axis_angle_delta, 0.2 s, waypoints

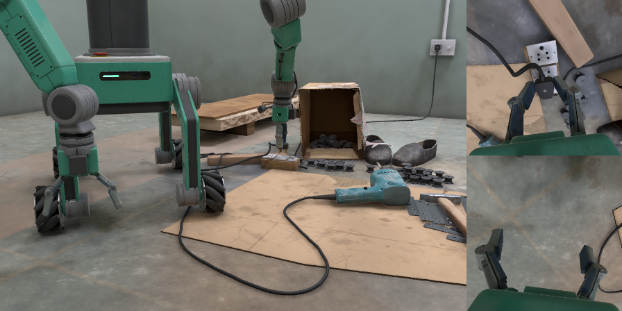R 384 -112 99, 0 0 -100, 0 100 0, 116. L -114 537 92, -1 0 -100, -79 61 1, 34. Base. Camera 1261 -62 418, -93 28 -24, 29 96 0

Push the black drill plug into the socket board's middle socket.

right position: 0.0 0.0 0.0; rotation: 0.99 0.11 0.10 0.1
left position: 0.0 -0.1 -0.2; rotation: -0.20 0.26 -0.95 0.1; gripper: 0.0
base: 0.0 0.0 0.0
